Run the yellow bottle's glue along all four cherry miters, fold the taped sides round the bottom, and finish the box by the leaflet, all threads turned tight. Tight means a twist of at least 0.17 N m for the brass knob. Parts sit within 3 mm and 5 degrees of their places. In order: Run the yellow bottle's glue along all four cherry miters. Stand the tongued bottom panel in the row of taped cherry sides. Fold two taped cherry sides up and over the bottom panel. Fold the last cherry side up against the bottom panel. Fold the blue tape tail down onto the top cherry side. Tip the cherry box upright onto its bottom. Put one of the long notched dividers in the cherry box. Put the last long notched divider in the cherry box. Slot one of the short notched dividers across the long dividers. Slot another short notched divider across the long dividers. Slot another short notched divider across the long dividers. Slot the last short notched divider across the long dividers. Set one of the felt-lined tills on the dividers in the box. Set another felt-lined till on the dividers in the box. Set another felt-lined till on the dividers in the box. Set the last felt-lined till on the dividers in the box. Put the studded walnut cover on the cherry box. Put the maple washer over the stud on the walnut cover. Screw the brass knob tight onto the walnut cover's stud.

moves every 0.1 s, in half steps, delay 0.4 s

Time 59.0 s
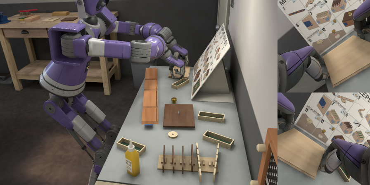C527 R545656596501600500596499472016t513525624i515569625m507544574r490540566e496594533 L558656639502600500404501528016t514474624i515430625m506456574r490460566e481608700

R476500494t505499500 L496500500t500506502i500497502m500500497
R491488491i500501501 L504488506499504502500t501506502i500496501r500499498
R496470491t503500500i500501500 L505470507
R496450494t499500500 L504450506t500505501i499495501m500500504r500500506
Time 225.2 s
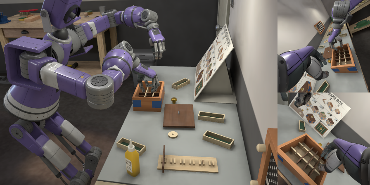C527 R502635521498600499600502500024t515528625i523567626m506566626r490540566e460598448 L516614571505599483471517594022t515471624i524435625m506434625r490460566e454579649

R509494386500506496500t500508498i500495499m500496499r500500498e423494440
R509500386500506496500t500501500i500499500m500499500r499500500e425496450
R508500387500504496500t500504499i500498500m500497500r500501499e425494457
R508502387498504495500t500494502i500502501m500502501r500500502e427496462
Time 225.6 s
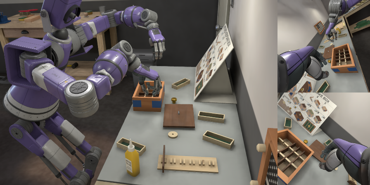C527 R505628495502600500600498497013t515534624i523562625m506562625r490540566e443594427 L516614571505598483471517594022t515471624i524435625m506434625r490460566e454579649

R510502384498504495500e429494468
R508506387500504496500e435492473
R509512386500506496500
R508522387500506496500
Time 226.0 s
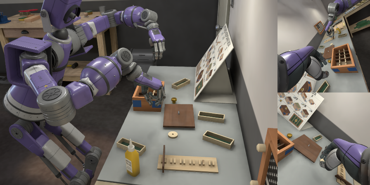C527 R507628475504600500600496494008t515537623i523560625m506560625r490540565e431594419 L516614571505598483471517594022t515471624i524435625m506434625r490460566e454579649

R510530393501504494500
R508540396498504495500
R505552415500504496500
R504556444
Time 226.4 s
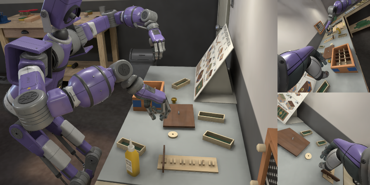C527 R509629450508600500599492491013t515533625i523561625m506561625r490540566e417593413 L516614571505599484471517594022t515471624i524435625m506434625r490460566e454580649

R503538472499502497500
hold
hold
hold
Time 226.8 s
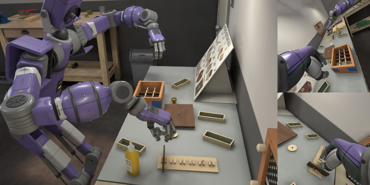C527 R511637429511599500599489488014t515533625i523561625m506561625r490540566e410594411 L516614571505598484471517594022t515471624i524435625m506434625r490460566e454580649

hold
R499516502
R498530504
R498532504
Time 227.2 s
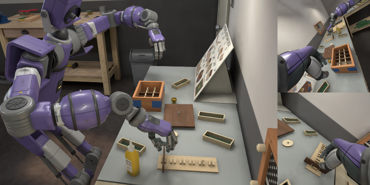C527 R512642426512599499598488487014t515533625i523561625m506561625r490540566e409595411 L516614571505599484471517594022t515471624i524435625m506434625r490460566e454580649

R499524502
R500522500
R502518501
R502512501
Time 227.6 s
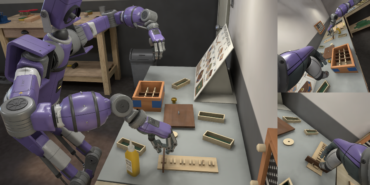C527 R512645426512599499598488487014t515533625i523561625m506561625r490540566e409596411 L516614571505599484471517594022t515471624i524435625m506434625r490460566e454580649

hold
hold
Rt500504500i500497500m500497500
Rt500506500i500495500m500495500
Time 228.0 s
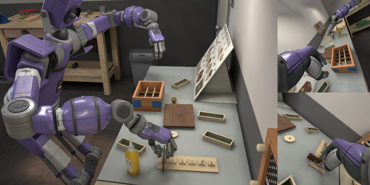C527 R512650426512599499598488487014t515533625i523561625m506561625r490540566e409598412 L516614571505599484471517594022t515471624i524435625m506434625r490460566e454580649

Rt500506500i500495500m500495500
Rt500506500i500495500m500495500
Rt500506500i500495500m500495500
Rt500503499i500498499m500499499
Rt500509497i499497498m499497498r500500499
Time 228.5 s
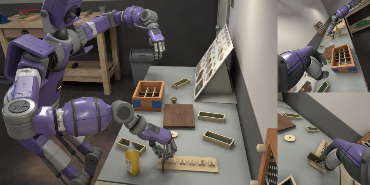C527 R512650426512599499598488487009t515535625i523559626m506559625r490540566e409598412 L516614571505599484471517594022t515471624i524435625m506434625r490460566e454580649

Rt501516494i498494497m499494496r500500497
R500500500t502519492i498492497m499492496
R500490500r500500497
R500476500i498491497m500491496r500500497
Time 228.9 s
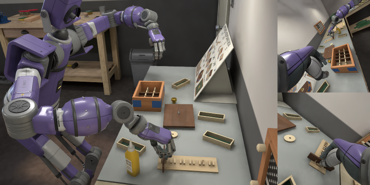C527 R512650426512599499598488487002t515538626i524555626m507555626r490540566e409598412 L516614571505599484471517594022t515471624i524435625m506434625r490460566e454580649

R500450500i498490496e499478497
R500434500500498500500r500500497
R500452500
R497484501i499492497m499492496r500501497
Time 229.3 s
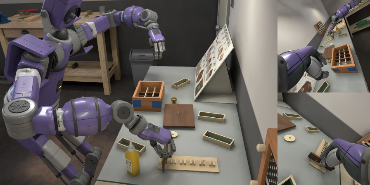C527 R512650426512599499598488487000t515541624i523556625m506556625r490540563e409598412 L516614571505599484471517594022t515471624i524435625m506434625r490460566e454580649

R500498500
hold
R501496507500498500500r500501498
R499482542499488502500
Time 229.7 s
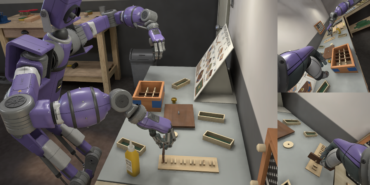C527 R512639426512599499599488488000t515540624i523555625m507555625r490540560e409594411 L516614571505599484471517594022t515471624i524435625m506434625r490460566e454579649

R498468582499476502500
R498460605500468500500r500501499
R496460608500468500500
R496466608501468503500
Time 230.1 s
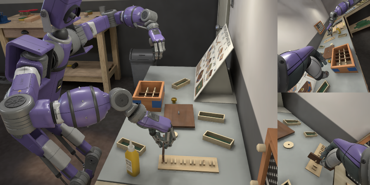C527 R512639427512599499599488489000t515540624i524555625m507555625r490541558e409594411 L516614571505599484471517594022t515471624i524435625m506434625r490460566e454579649

R497474611501468503500e542494510
R496482613500468500500
R496490613500468500500
R496496613501468503500
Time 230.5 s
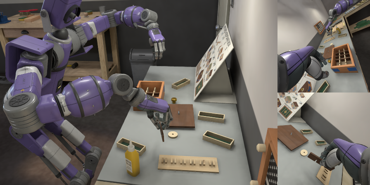C527 R511631446512599501599488508000t515540624i524555625m507555625r490543556e413594412 L516614571505599484471517594022t515471624i524435625m506434625r490460566e454579649

R498498614501468503500
R498500614500468500500e562504532
R495500614500468500500e564502537
R495500614500468500500e566506543
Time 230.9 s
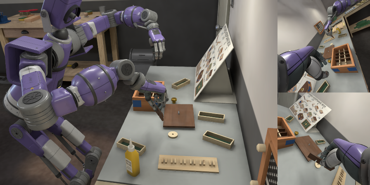C527 R509627470510599503594489531000t515540624i524555625m507555625r490543556e423593415 L516614571505599484471517594022t515471624i524435625m506434625r490460566e454579649

R496502613501468503500e566506547
R497500615501468503500e568504555
R497498615500468500500e567502562
R497500615500468500500e565502567
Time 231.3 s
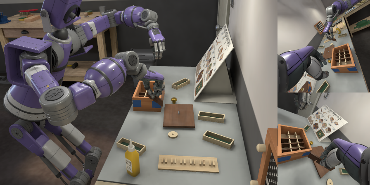C527 R508627494508600505584490553000t515540624i524555625m507555625r490543556e436595422 L516614571505599484471517594022t515471624i524435625m506434625r490460566e454579649

R496502613500468500500e558504570
R497502615502468501500e556502578
R496508608502470501500
R497522575500478500500
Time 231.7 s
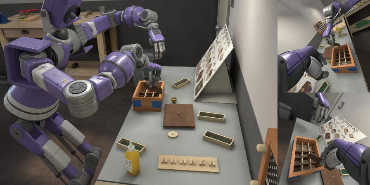C527 R507627518506600506570491571000t515540624i524555625m507555625r490543556e451595434 L516614571505599484471517594022t515471624i524435625m506434625r490460566e454579649

R499534538
R500524509501498498500
R499510502
hold
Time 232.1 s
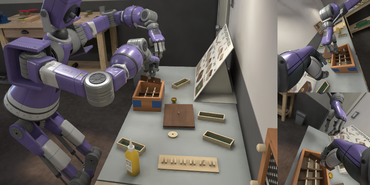C527 R506628542503600508552492585000t515540624i524555625m507555625r490543556e462596451 L516614571505599484471517594022t515471624i524435625m506434625r490460566e454579649

hold
R501510498502500501500
R502520496502498501500
R502522496502486501500
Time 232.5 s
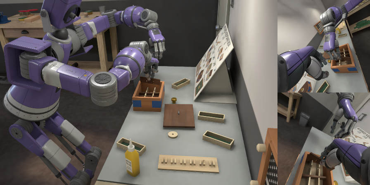C527 R506633547503600508548492587000t515540624i524555625m507555625r490543556e464599454 L516614571505599484471517594022t515471624i524435625m506434625r490460566e454579649

R503518499500472500500
R502516501500464500500
R500516500500464500500
R500516500500472500500
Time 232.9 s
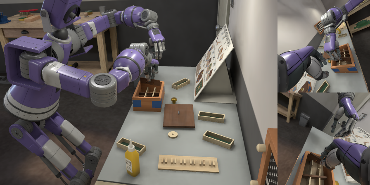C527 R506634547503600508548491587000t515540624i524555625m507555625r490543556e463600454 L516614571505599484471517594022t515471624i524435625m506434625r490460566e454579649

R500516500500482500500
R500512500500492500500
hold
hold
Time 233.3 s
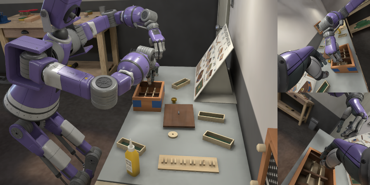C527 R506638547501600509527491596000t515540624i524555625m507555625r490543556e463603456 L516614571505599484471517594022t515471624i524435625m506434625r490460566e454579649

hold
hold
R500504500498500499500t503518493
R498508499501500498500
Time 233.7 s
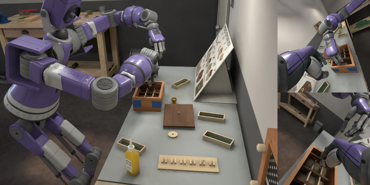C527 R506641547500600509519491598000t515540624i524555625m507555625r490543556e464605457 L516614571505599484471517594022t515471624i524435625m506434625r490460566e454579649

R498512499505500498500
R500512496513500497500
R499512493518500496500
R499514493522500496500e475530474
R498514495522500496500t502513495i498493497m499494497
R500512496515500497500t501505499i499498499m500498499
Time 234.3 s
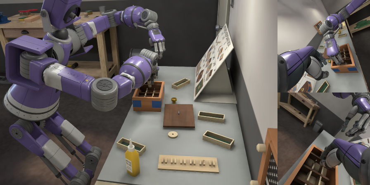C527 R506642547501599510518490598000t516540624i524555625m507555625r490543556e463606457 L516614571505599484471517594022t515471624i524435625m506434625r490460566e454579649

R501510498t500499500i500501500m500501500
Rt500499500i500501500m500501500
Rt500498500i500502500m500502500
Rt500498500i500502500m500502500
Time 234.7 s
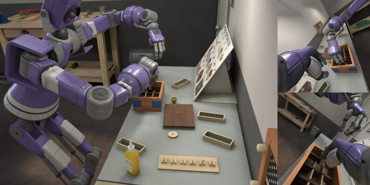C527 R506644546504597525518475595000t516540624i524555625m507555625r490543556e458612452 L516614571505599484471517594022t515471624i524435625m506434625r490460566e454579649

R499500497t500494500i500505500m500505500r500499502
Ri500504500m500504500r500499505
R499498497t499496500i500502500r500499505
Rm499501500r500499505
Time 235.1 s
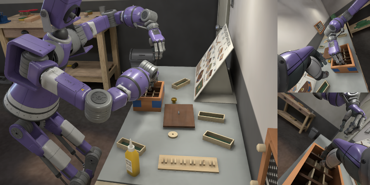C527 R506645546504596527518472594004t516538625i524557625m507557625r490543556e457614451 L516614571505599484471517594022t515471624i524435625m506434625r490460566e454579649

Rr500499505
Rr500499505
hold
R500498500497500501500
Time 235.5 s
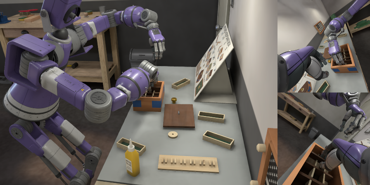C527 R506646545504596527518472595014t516533625i524561625m507561625r490542560e457614451 L516614571505599484471517594022t515471624i524435625m506434625r490460566e454579649

R501492503492504503500
R502484505487508504500
R500482509479512505500
R500482509474514507500
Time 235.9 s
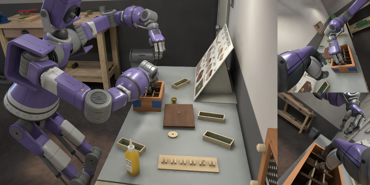C527 R506645545504596527518473595014t515532625i524561625m506561625r490541566e457614451 L516614571505599484471517594022t515471624i524435625m506434625r490460566e454579649

R501484512472516506500
R502486510474522507500t500498500i500503500m500502500
R499492506483550507500t500493500i500508500m500507500e512480515
R499498502492580503500i500507500
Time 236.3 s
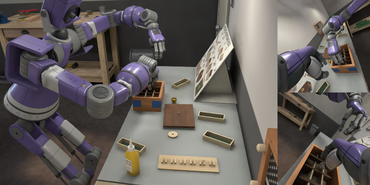C527 R506642546503599515525485596014t515532625i524561625m506561625r490541566e462606454 L516614571505599484471517594022t515471624i524435625m506434625r490460566e454579649

R500500500498600499500
R499498502500608500500
R501500503500612500500
R501502503500614500500
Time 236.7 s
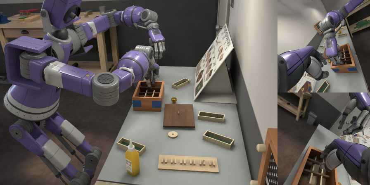C527 R506640547499600499550501586022t515529625i524565625m506565625r490541566e465601458 L516614571505599484471517594022t515471624i524435625m506434625r490460566e454579649

R500502500500584500500e517502563
R500504500500540504500
R501508498
R500512500
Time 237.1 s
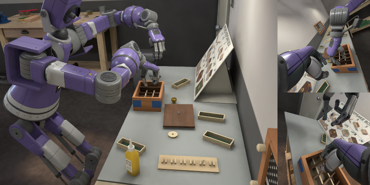C527 R506640547499600499593501536028t515526625i524568625m506568625r490541566e467602464 L516614571505599484471517594022t515471624i524435625m506434625r490460566e454579649

R499514502
R499518502
R500518500m500500501
R500518500499500502500
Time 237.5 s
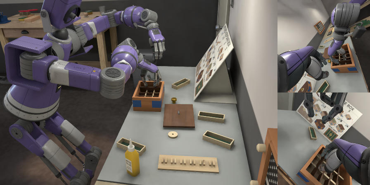C527 R506641547498600500600502499028t515525625i524568625m506568625r490541566e469602473 L516614571505599484471517594022t515471624i524435625m506434625r490460566e454579649

R498520499m500502502
R498520499
R498516499
Rm501502501
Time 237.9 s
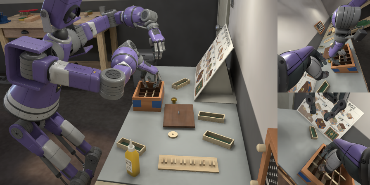C527 R506643547498600500600502499027t515525625i524568625m506567624r490541566e469603473 L516614571505599484471517594022t515471624i524435625m506434625r490460566e454579649

hold
Rm501503501
Rm500503501
hold
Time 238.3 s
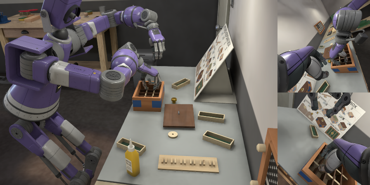C527 R506646547498600500600502499027t515525625i524568625m506567625r490541566e469605473 L516614571505599484471517594022t515471624i524435625m506434625r490460566e454579649

Ri500501500
Rm500503501
Rt500500499
R500502500 L508508502500496500500t500498500i500503500m500502500
R500480500 L537534510504486502500i500501500m500501500
R500456500 L568562517507474504500t501488497i499506498m500505498r500499498
R500442500t500500501m500499500 L580574519509468505500t500498500i500502500m500503500r500499500
R500446500m500498499 L582578520509468505500t500493498i500504499m500503499r500500499e538500475
